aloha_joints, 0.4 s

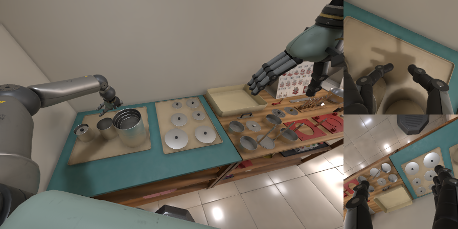R joints 159 29 -134 101 -82 54 52, 471 -237 549, 0 0 -100, 0 100 0, 126, tips 0 -75 145, 23 74 147, 0 74 147, -23 74 147. L joints 87 53 -109 72 -55 -21 -120, 671 527 147, 37 34 -87, 68 -73 0, 28, tips 0 24 145, 23 -102 129, 0 -22 146, -23 -103 129. Torso joints 888. Base. Camera 133 16 753, 66 12 -74, 18 -98 0
[1.522, 0.932, -1.897, 1.248, -0.957, -0.374, -2.089, 0.22, 0.000, 0.024, 0.145, 0.023, -0.102, 0.129, 0.000, -0.022, 0.146, -0.023, -0.103, 0.129, 2.768, 0.511, -2.342, 1.763, -1.425, 0.943, 0.908, 1.00, 0.000, -0.075, 0.145, 0.023, 0.074, 0.147, 0.000, 0.074, 0.147, -0.023, 0.074, 0.147, 0.888, 0.000, 0.000, 0.000]

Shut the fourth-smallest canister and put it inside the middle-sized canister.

[1.449, 0.756, -1.912, 1.030, -0.841, -0.282, -2.226, 0.23, 0.000, 0.024, 0.145, 0.023, -0.103, 0.129, 0.000, -0.023, 0.147, -0.023, -0.103, 0.129, 2.767, 0.511, -2.343, 1.762, -1.425, 0.943, 0.907, 1.00, 0.000, -0.075, 0.145, 0.023, 0.074, 0.147, 0.000, 0.074, 0.147, -0.023, 0.074, 0.147, 0.888, 0.000, 0.000, 0.000]
